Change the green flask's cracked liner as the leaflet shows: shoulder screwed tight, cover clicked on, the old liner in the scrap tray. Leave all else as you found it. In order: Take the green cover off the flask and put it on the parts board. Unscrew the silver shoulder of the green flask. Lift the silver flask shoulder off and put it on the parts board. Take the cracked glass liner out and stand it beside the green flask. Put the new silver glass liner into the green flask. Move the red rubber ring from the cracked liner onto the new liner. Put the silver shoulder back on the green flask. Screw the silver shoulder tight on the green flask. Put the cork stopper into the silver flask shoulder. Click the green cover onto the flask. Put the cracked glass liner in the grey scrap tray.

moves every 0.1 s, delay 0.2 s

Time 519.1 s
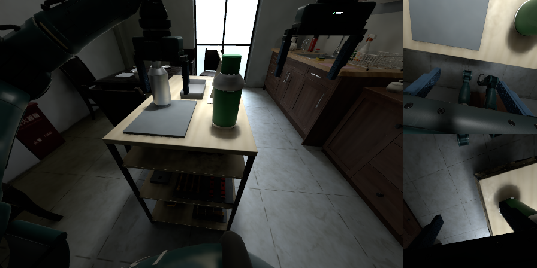C537 R564526334500600499402500519110e594504275 L475539344500600499598500481110e418516308 E511537

hold
R500499500 L500499500
R500495500e500495500 L500495500e500495500
R500490500e500490500 L500490500e500490500
R500485500e501485500 L500486500e500485500
R500482500e501481500 L500482500e500482500
R500478500e500478500 L500478500e500478500
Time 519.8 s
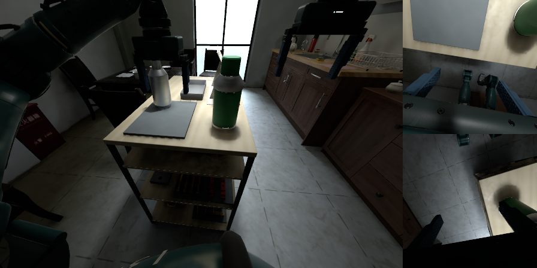C537 R564526334500600499402500518110e594503275 L475538344500600499598500481110e418515308 E511537

R500474500e498477500 L500474500e502476500
R500473500e497476500 L500473500e502476500
R500475500e498477500 L500475500e501477500
R500478500e499478500 L500478500e500478500
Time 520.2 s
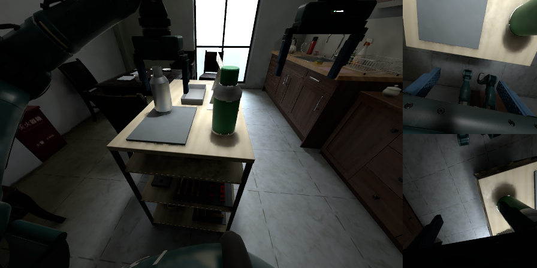C537 R564525334500600499402500518110e593502275 L475537344500600499598500481110e418514308 E511537

R500481500e501480500 L500481500e500480500
R500480500e501480500 L500480500e500479500
R500479500e500479500 L500479500e500479500
R500480500e500479500 L500479500e500479500
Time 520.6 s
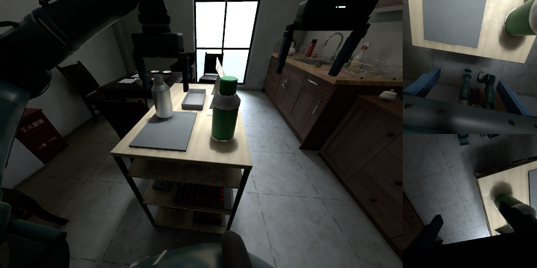C537 R564524334500600499402501518110e593502275 L475537344500600499598500481110e418514308 E511537

R500479500e500479500 L500479500e500479500
R500480500e500480500 L500480500e500480500
R500481500e500480500 L500481500e500480500
R500480500e500480500 L500480500e500480500
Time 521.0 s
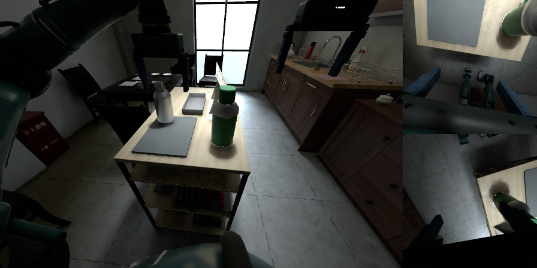C537 R564524334500600499402501518110e593503275 L475537344500600499598500481110e418515308 E511537

R500480500e500480500 L500480500e499480500
R500480500e500480500 L500480500e500480500
R500481500e501481500 L500481500e499481500
R500480500e500480500 L500480500e500480500
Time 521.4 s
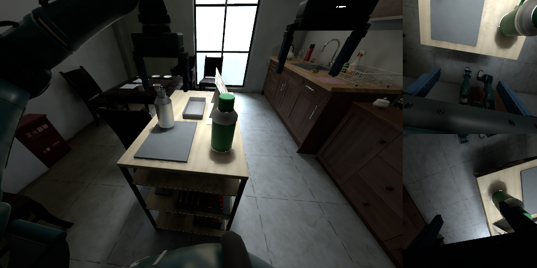C537 R564524334500600499402501518110e593502275 L475537344500600500598500481110e418514308 E511537

R500480500e500480500 L500480500e500480500
R500480500e500480500 L500480500e500480500
R500480500e500480500 L500480500e500480500
R500481500e500480500 L500481500e500481500
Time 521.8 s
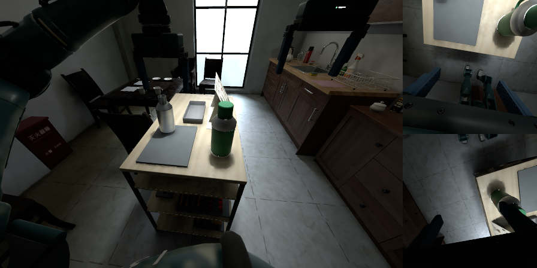C537 R564524334500600499402500518110e593502275 L475537344500600500598500481110e418514308 E511537

R500481500e500481500 L500481500e500481500
R500481500e501481500 L500482500e499481500
R500485500e503482500 L500485500e498482500
R500490500e503486500 L500489500e498486500
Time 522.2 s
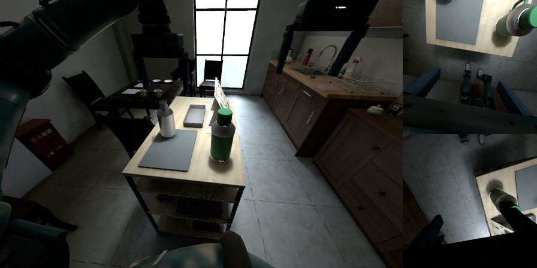C537 R564524334500600499402500518110e593502275 L475537344500600500598500481110e418514308 E511537

R500495500e502493500 L500494500e499493500
R500498500
hold
hold
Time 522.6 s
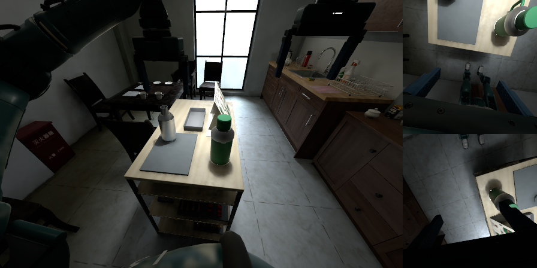C537 R564527334500600499402500519110e594504275 L475539344500600500598500481110e418516308 E511537

R500499500 L500499500
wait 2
B501497501
B503494503
B505491504
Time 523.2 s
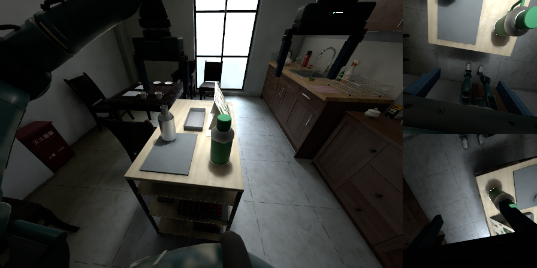C537 R564526334500600499402500518110e594504275 L475538344500600499598500481110e418516308 E511537

B506489505
B508485507
B509483508
B511480509
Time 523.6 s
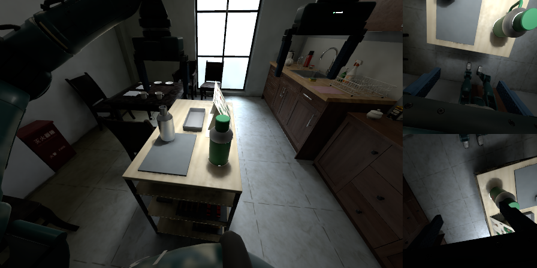C537 R564526334501600499402501518110e594504275 L475538344500600500598500481110e418516308 E511537

B512478510
B513475512
B514473513
B516471514
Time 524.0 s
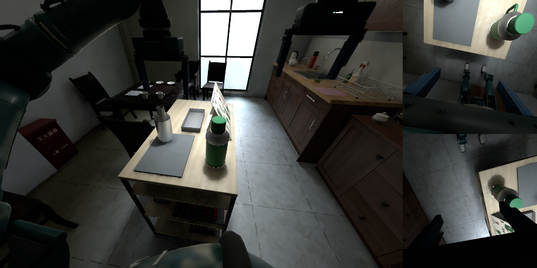C537 R564526334500600499402501518110e593504274 L475538344500600500598500481110e417516308 E511537

B517469514
B517467515
B518466516
B519464517
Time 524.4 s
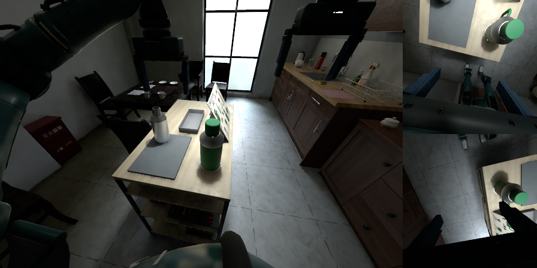C537 R564526334500600499402501518110e592504274 L475538344500600500598500481110e416516308 E511537

B520462517
B521462518
B521462518
B521461518
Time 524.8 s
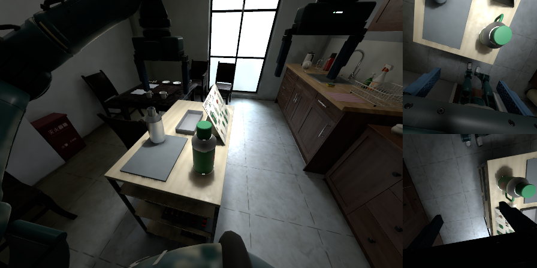C537 R564526334500600499402501518110e592504273 L475538344500600500598500481110e416516308 E511537

B521460518
B521461519
B521461519
B521461518
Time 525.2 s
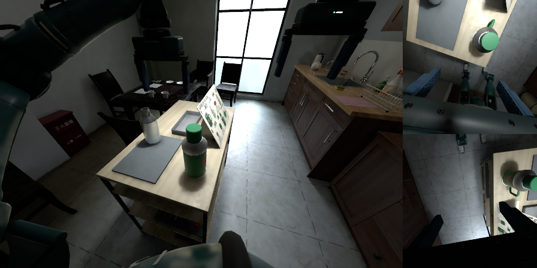C537 R564526334500600499402500518110e593504275 L475538344500600500598500481110e417516308 E511537

B521461518
B520462517
B520463517
B519465517
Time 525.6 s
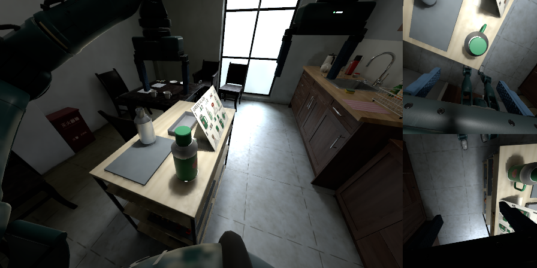C537 R564526334500600499402500518110e594504275 L475538344500600500598500481110e417516308 E511537

B518467516
B517468515
B516470514
B515471513
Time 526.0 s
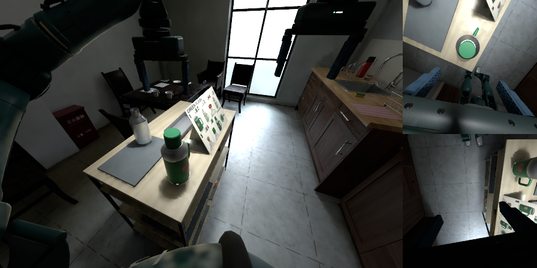C537 R564526334500600499402500518110e594504275 L475538344500600499598500481110e418516308 E511537

B514474512
B513476511
B512479510
B510481509
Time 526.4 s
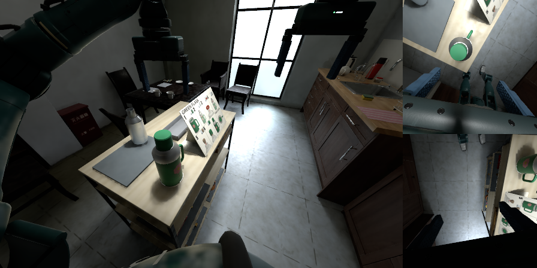C537 R564526334500600499402500518110e594504275 L475538344500600500598500481110e418516308 E511537

B508484508
B507487506
B505490504
B504492503
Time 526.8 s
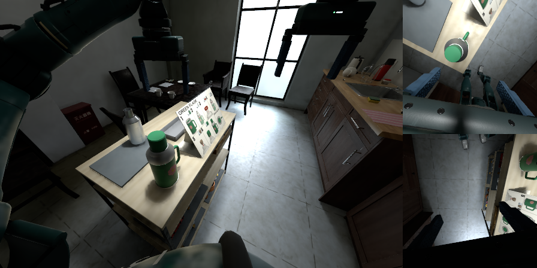C537 R564526334500600499402500518110e593504275 L475538344500600500598500481110e417516308 E511537

B502495502
hold
hold
hold
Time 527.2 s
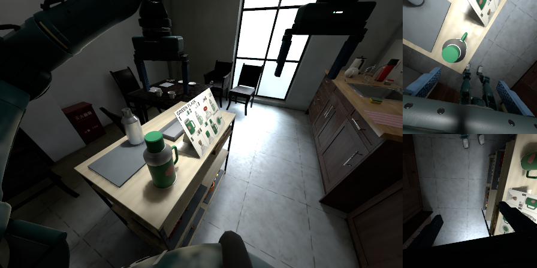C537 R564526334500600499402500518110e593504275 L475538344500600499598500481110e417516308 E511537

hold
hold
E503500
E521498
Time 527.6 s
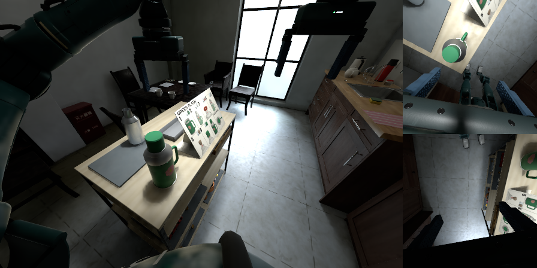C537 R564526334500600499402500518110e594504275 L475538344500600499598500481110e418516308 E511537

E548495
E573493
E580493
E565494
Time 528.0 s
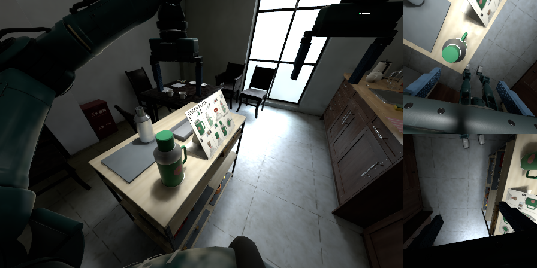C536 R581526323500600499406500534110e600504259 L495539346500600500594500465110e432517320 E520536

hold
hold
hold
hold
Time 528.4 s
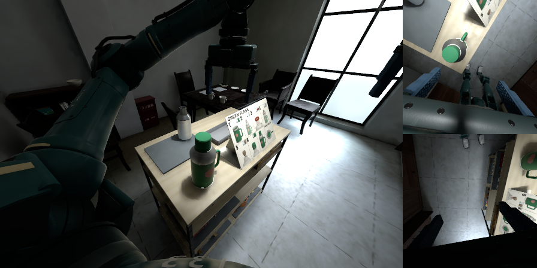C535 R600527302500600499416500554110e605505236 L521539344500600500584500446110e455517333 E533535

hold
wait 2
R494508505502505502460e501500498 L498505501500506500482e495499500
R487516511504510504460e503500497 L495511503500512500500e490498499
R482523516505513505460e505505498 L493516504500515500500e486497499
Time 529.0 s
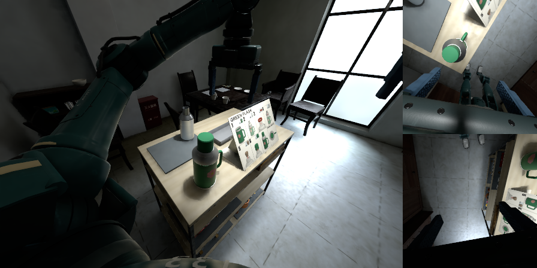C535 R600527302500600500416500555110e605505235 L522540344500600500583500444110e455517333 E533535

R479527519506514506460e506510501 L492518505500517500500e484497498
R478530520506516508460e507513502 L491519505500519500500e484499498
R479530519506516509467 L491519505500519500500e486505500
R479528517505516508500 L491519505500519500500e488509502
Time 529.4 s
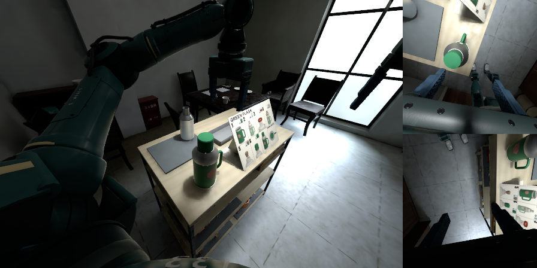C535 R591540310491599509432487572072e608508235 L518548346500600500565500424092e448516332 E533535

R479528517505516508500 L491519505500519500500
R478529518505515509500e507518505 L490518505500519500500
R479529518504515510500 L490518505500519500500
R479529517504515510500 L491519505500519500500
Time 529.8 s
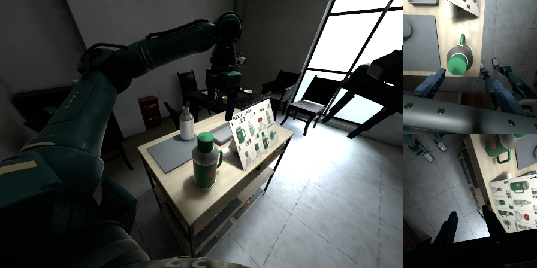C535 R583551317484597519451476583048e610512236 L515555348500600500543500410092e444519333 E533535

R478529517504515510500 L491519505500519500500
R478528516503515511500 L491519505500519500500
R478529516503515511500 L491519505500519500500
R479529517503514511500 L492519504500519500500
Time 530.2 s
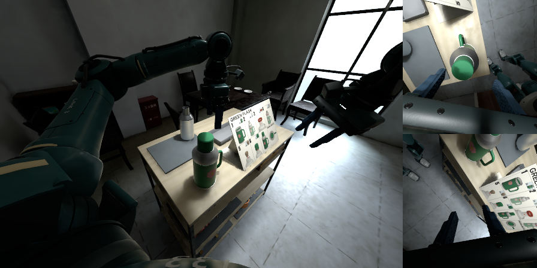C535 R573565325474592529478465591048e612522239 L510564351500600500512500401092e439526334 E533535

R479528516502514512500 L492519504501519500500
R479528516502514513500 L492520504501519500500
R479528516502513512500 L493520503500518500500
R479529517501513513500 L495518502500516500500
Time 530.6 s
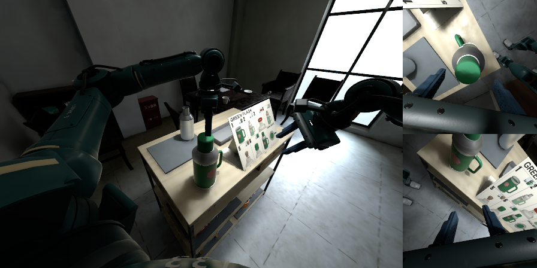C535 R563577332466586539505460592048e612529243 L507572352500600500484500401092e435531334 E533535

R479528517501513513500e495515510 L496512502500512500500e496502499
R480528517501513513500 L498507501500507501500
R480527516501512513500 L500501500500502500500
R480527517500512514500 L500500500
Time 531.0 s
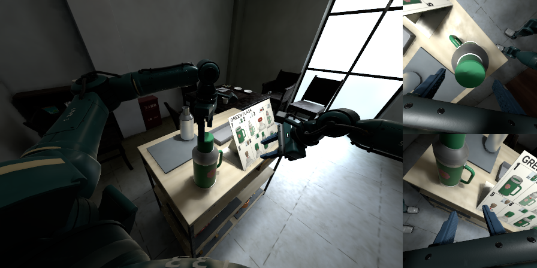C535 R554589339458578547530463588048e610537247 L505578353500600500466500406092e433532334 E533535

R480528517500512515500
R480528518500511515500
R480527518499511515500
R480527519499511515500
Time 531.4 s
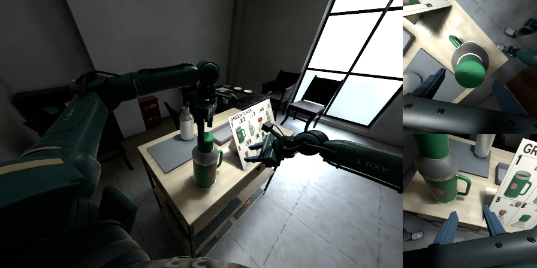C535 R545601347452568555552472581048e606547253 L505578353500600500466500406092e433532334 E533535

R481527519499510515500
R480528519499510516500
R482526519499509515500
R485522517499507513500
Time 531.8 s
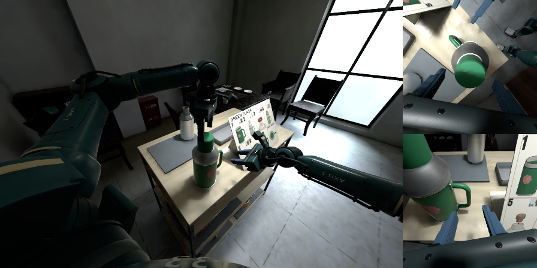C535 R536613355446558562569488572048e598561257 L505578353500600500466500406092e433532334 E533535

R489517513499506511500
R494509507
R498502502500501502500
R500499500
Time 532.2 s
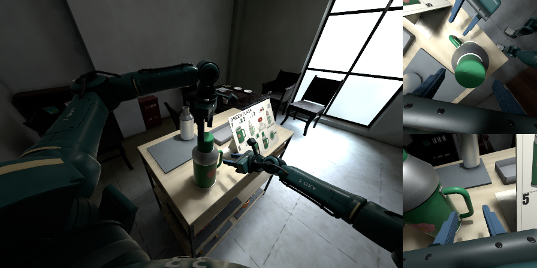C535 R531621361443550565575500566048e591573259 L505578353500600500466500406092e433532334 E533535

hold
R499501501500500500485 L500502500500500500503
R494508505500501500500 L500513500
R489514510500502500500 L500525500500500500492
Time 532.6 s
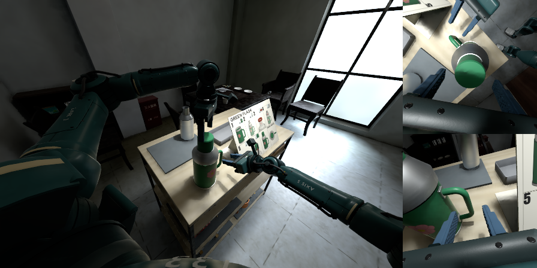C535 R531621361443550565576500566045e590573259 L505578353500600500466500406094e433533334 E533535

R487515514500502500500 L500527500
R486514516 L500521500
R486513515 L500511499
R488512513 L500504500
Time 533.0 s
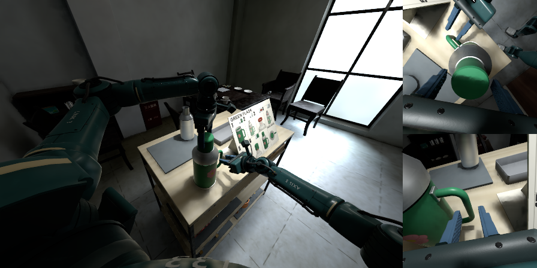C535 R527626366444550567577500564033e584577261 L505587353500600500466500406086e432536334 E533535

R493507508
hold
hold
R500500500500500500467
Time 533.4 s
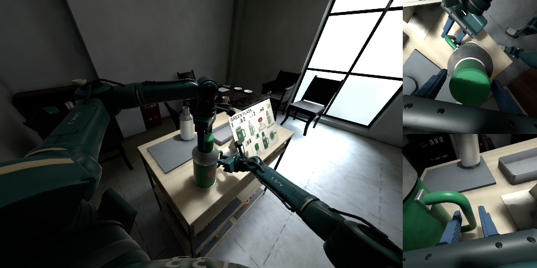C535 R523630370444550567577500564033e571580264 L505589353500600500466500406086e432537334 E533535

hold
hold
hold
hold
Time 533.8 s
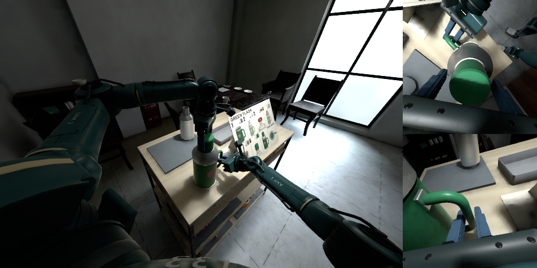C535 R523630370445550567577500564014e571580264 L505589353500600500466500406086e432537334 E533535

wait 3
L500505500500500500492
L500509500500500500460
L499507500500500500460
L499503500500500500460
